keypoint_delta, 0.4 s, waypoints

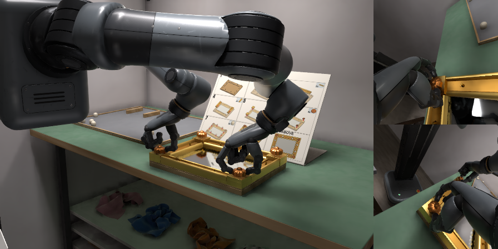R 136 347 864, -1 100 -1, -94 -1 33, 16, tips 15 24 108, 26 69 109, 6 45 63, -14 43 56. L -78 346 1031, -1 100 0, 99 0 -15, 16, tips 17 -24 108, 26 -69 109, 6 -45 63, -14 -43 56. Base. Camera 393, 0 25 97, 100 -1 0

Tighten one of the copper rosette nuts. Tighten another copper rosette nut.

R500500499485501505514501495t509518493i499485493m500500500r500500500 L500500499505500499495499502t499504500i500497500m500500500r500500500 B500500500
